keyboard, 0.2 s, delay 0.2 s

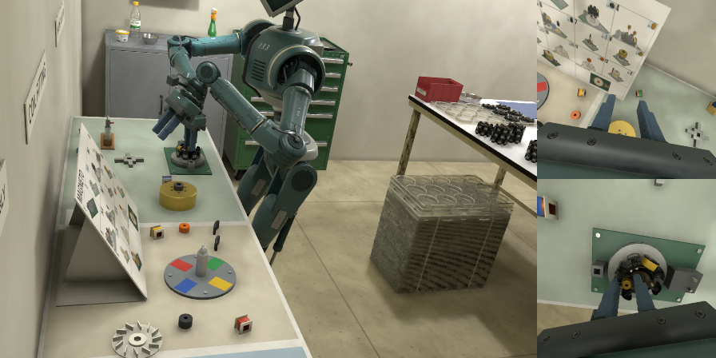R -174 722 1727, 0 100 0, -60 0 80, 24. L -225 556 1399, -54 78 -30, -50 -1 87, 36. Base. Camera 1649, 6 42 90, 99 -14 0

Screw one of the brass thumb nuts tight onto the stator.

R> q25
